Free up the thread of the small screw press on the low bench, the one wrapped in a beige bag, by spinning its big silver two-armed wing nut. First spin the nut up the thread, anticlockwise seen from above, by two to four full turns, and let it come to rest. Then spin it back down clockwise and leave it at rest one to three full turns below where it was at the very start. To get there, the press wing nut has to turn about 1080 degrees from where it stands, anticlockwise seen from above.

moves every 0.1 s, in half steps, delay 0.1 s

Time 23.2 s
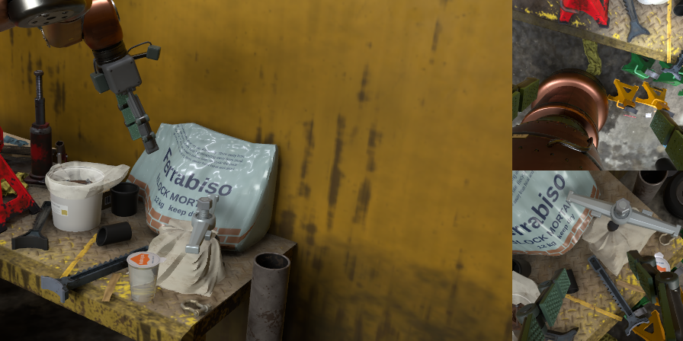C520 R449606573532593517548500412089e429522475 L345578575500600500586500449138e289538639

R499498499500500500540
R499500499500500500536
hold
hold
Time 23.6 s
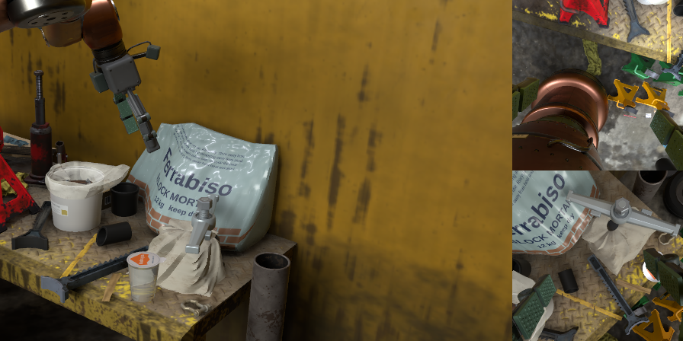C520 R449606573532593517548500412120e429522474 L345578575500600500586500449138e289538639

hold
R500498500
hold
hold
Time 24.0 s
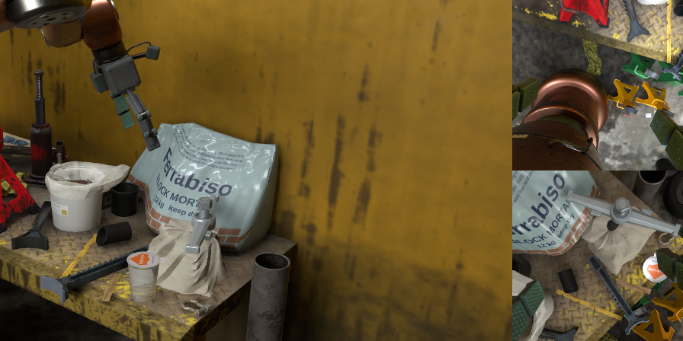C520 R449606573532593517548500412138e429522474 L345578574500600500586500449138e289538639

hold
hold
hold
hold
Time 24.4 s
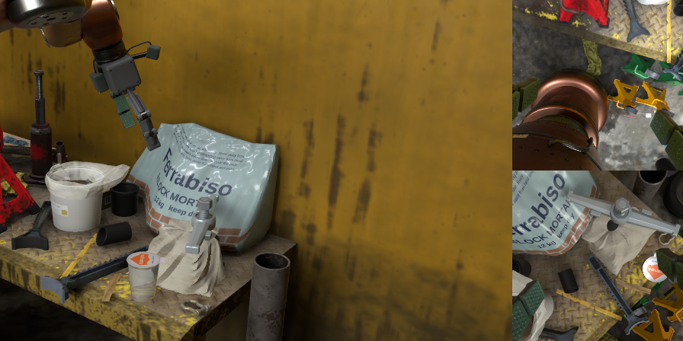C520 R449606573532593517548500412138e429522474 L345578574500600500586500449138e289538639

hold
hold
hold
hold
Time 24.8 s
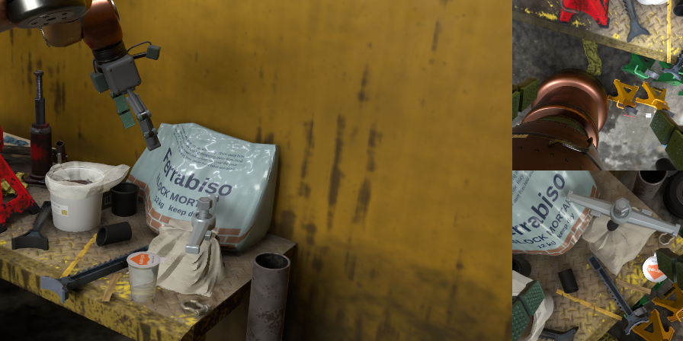C520 R449606573532593518548500412138e429522474 L345578575500600500586500449138e289538639

done
